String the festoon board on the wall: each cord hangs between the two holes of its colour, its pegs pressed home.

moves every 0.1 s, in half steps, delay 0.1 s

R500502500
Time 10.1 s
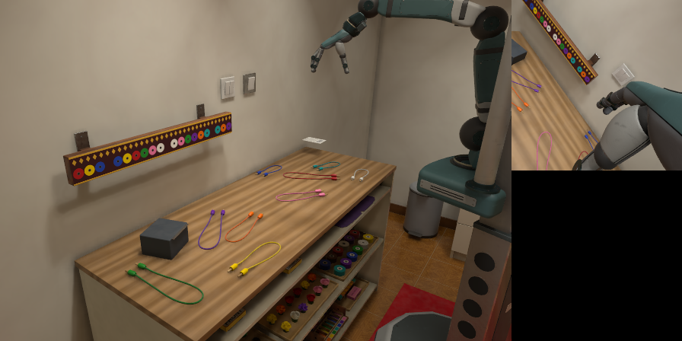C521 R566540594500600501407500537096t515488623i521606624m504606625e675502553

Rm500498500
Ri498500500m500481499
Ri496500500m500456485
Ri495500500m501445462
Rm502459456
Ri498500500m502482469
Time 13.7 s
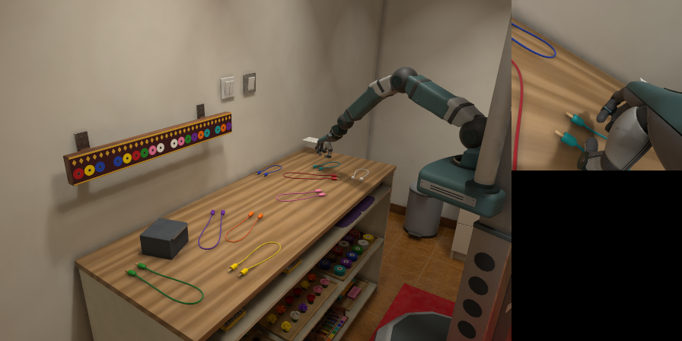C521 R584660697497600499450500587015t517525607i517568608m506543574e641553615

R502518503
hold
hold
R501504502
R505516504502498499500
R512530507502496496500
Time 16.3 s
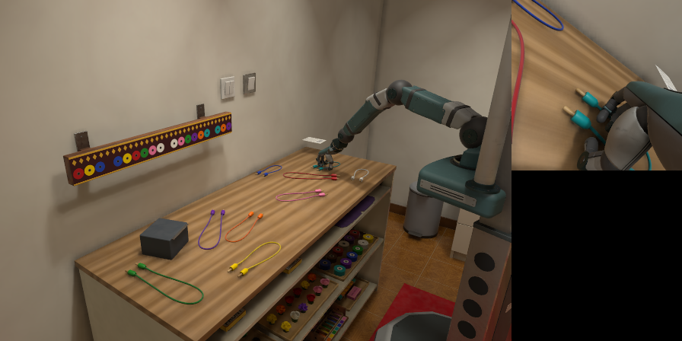C521 R587675699499600501448499585015t517525607i517568608m506543574e641566620

R502506499
R500506500
hold
hold
hold
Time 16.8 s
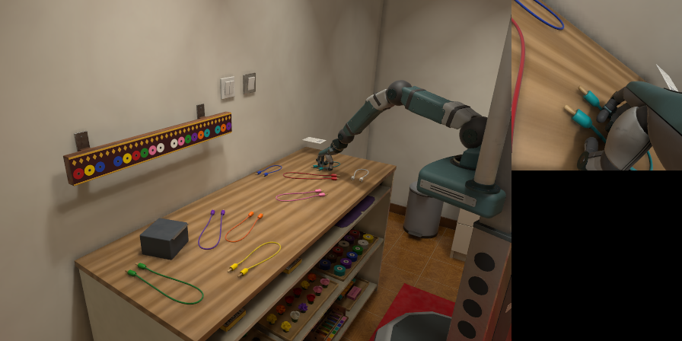C521 R587676699499600501448499585015t517525607i517568608m506543574e640566620

R500506500
hold
R500506500
hold
hold
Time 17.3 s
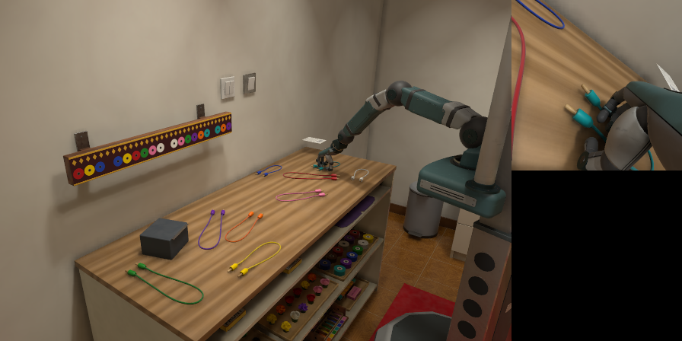C521 R587677699499600501448498585015t517525607i517568608m506543574e640566620

R499502496
R497500492i499501500
R490500492500498500500
R484502491
R483502489500496500500
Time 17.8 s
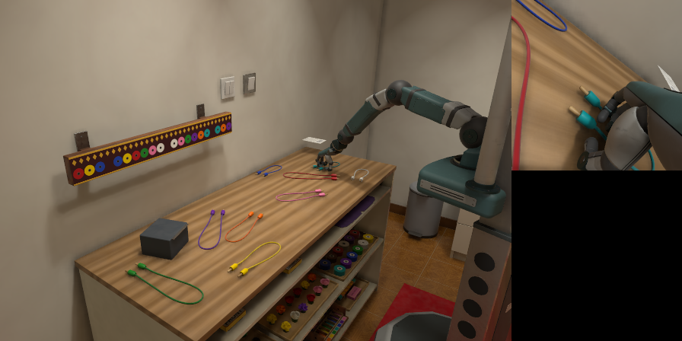C521 R586676698499600501447498585016t517525607i517569608m506543574e640566619

R483502489i500499500
R486502490500498500500
R488502493500498500500
hold
hold
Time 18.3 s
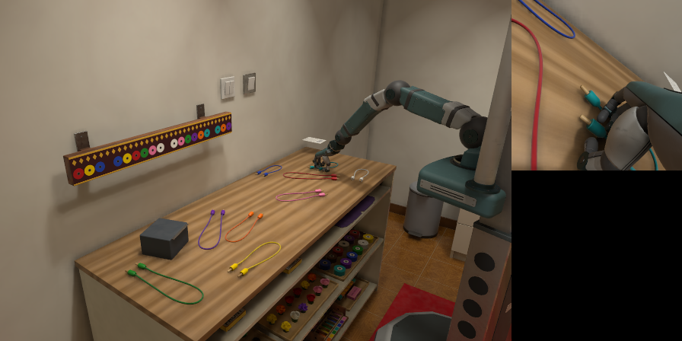C521 R582676695499600501445498583016t517525607i517568608m506543574e638566618

R499502498
hold
hold
hold
R501502502t500503500i500497500
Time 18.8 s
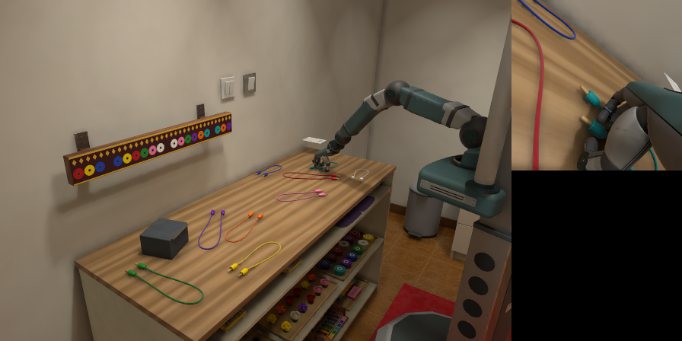C521 R582676695499600501445498583016t517525607i517568608m506543574e638566618

Rt501505500i501495500
Ri501495500
Ri501495500
Rt500502500i500495500
Ri500495500
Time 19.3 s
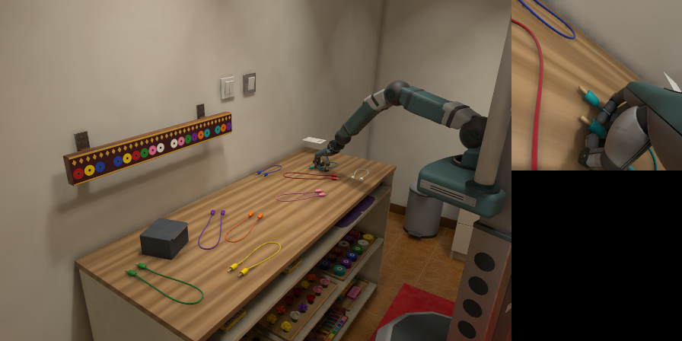C521 R582676695499600501445498583008t518530607i518562608m506543574e638566618

Rt500502500i501495500
R500502500498502501500i500499500
R500504500496510505500t500501498i500498498m500500499
R500504500493520512500i500498498m500500497
R500504500490530521500t500502498i500496498
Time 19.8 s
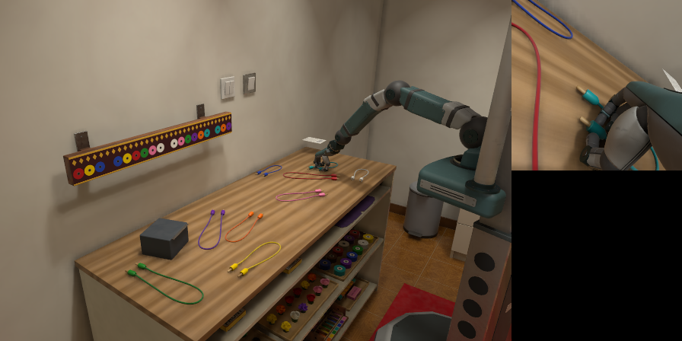C521 R582677695496600499449499586005t517531606i518559608m506543574e638566618

R503504501489536527500m500500497
R503504501488540529500t500502500m500500497
R502504499490540533500m500500497
R502506499493540536500m500500497
R502506499494538538500
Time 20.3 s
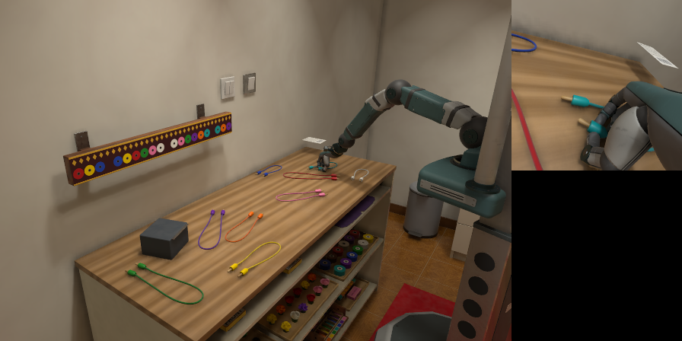C521 R581677695469595496482498598004t518532606i518559608m506544569e639565619

R502506499498536540500
R502508499499532539500
R502508499500524533500
R502508499503518527500
R500508500503510515500
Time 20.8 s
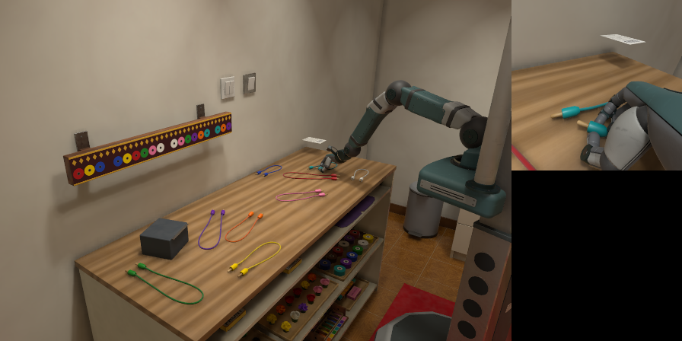C521 R581676695440579507511499599003t518533606i518559608m506544567e639566619

hold
hold
R500478500t500502499i501495498
R500444500498500501500t500505498i501492497
R500406500491506504500t500509495i502489494m500501499
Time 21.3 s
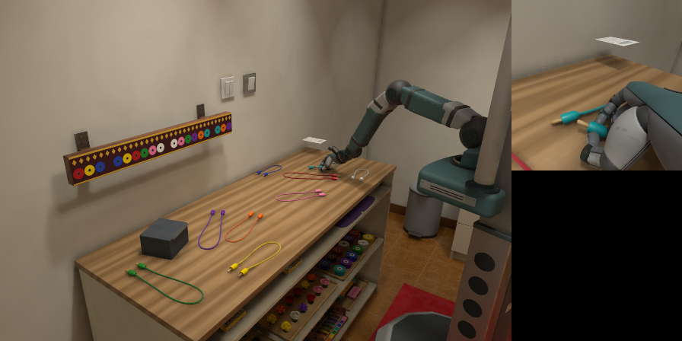C521 R580673695436576510514499599003t518533606i518559608m506544567e640565619

R500384500479514509500m500501498
R501370502473522513500t501510495i502488494m500500497
R501364502467528515500m500500497
R500362500464530514500m500501498
R500362500464532514500
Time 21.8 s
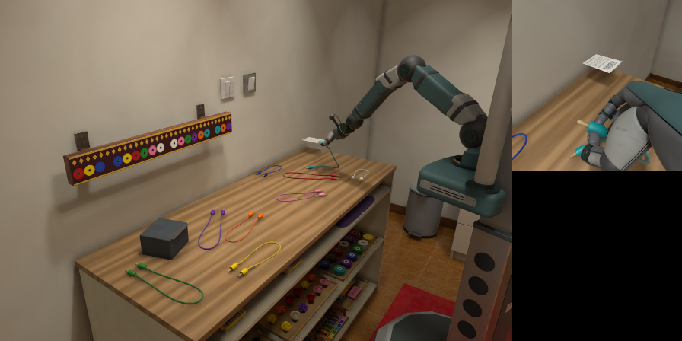C521 R581636695429570505533526591003t518533606i518558608m506544563e647538608

R502364499469530511500
R508366502474526508500
R538380511480526506500
R573404519486526504500
R606442526486530504500
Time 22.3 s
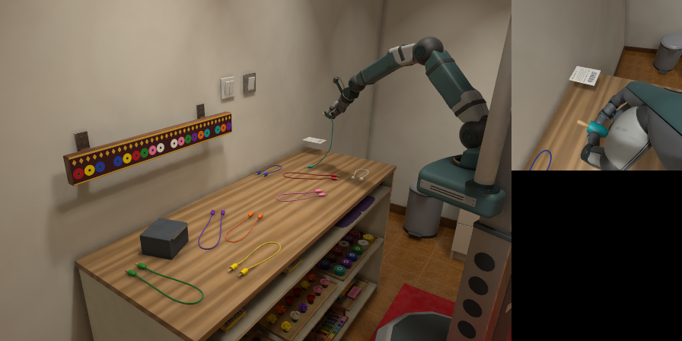C521 R586605697425565509550547573003t518533606i518558608m506545563e653526600

R626474531486536504500
R633488534484540506500
R636488535486542507500
R637488534487542506500
R639486535487540506500
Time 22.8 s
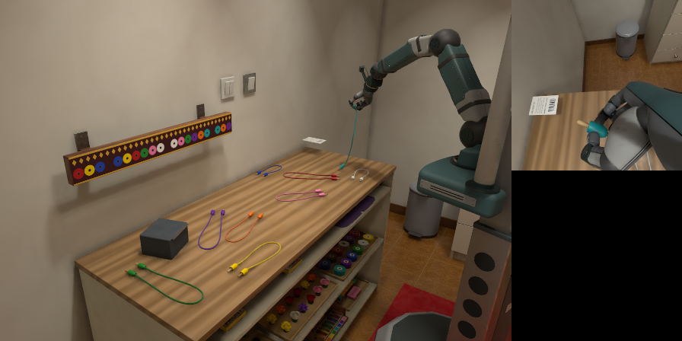C521 R620597705427563527568558545003t518533606i518558608m506545563e665519597

R637488536487542506500
R637490536486542507500
R637492534487542506500
R637492534488542508500
R635492533488542508500
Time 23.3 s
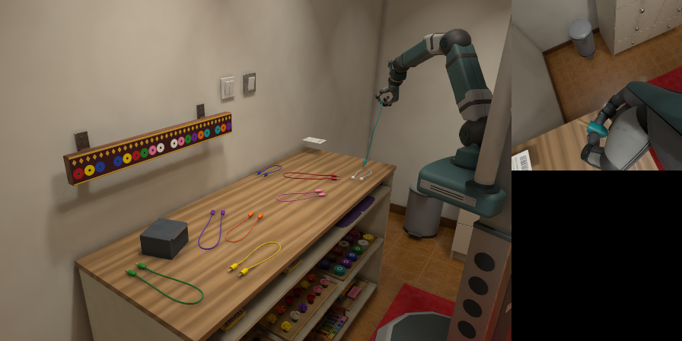C521 R656594715437563545574566510003t518533606i518558608m506545563e676519600

R627490533490538507500
R607482527493530504500
R583480520495522503500
R545486511498512501500
hold
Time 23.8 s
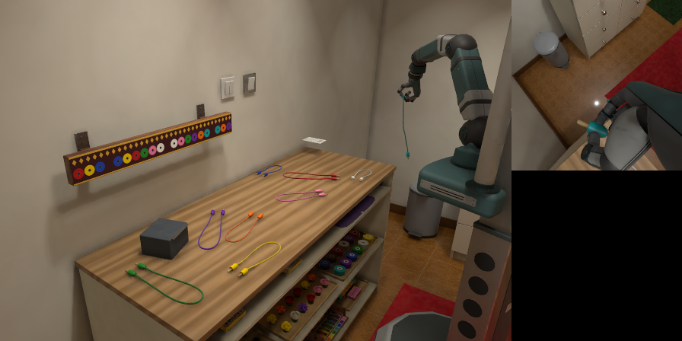C521 R683589722449564557570570484003t518533606i518558608m506545563e685524606

hold
R502502499
hold
hold
hold
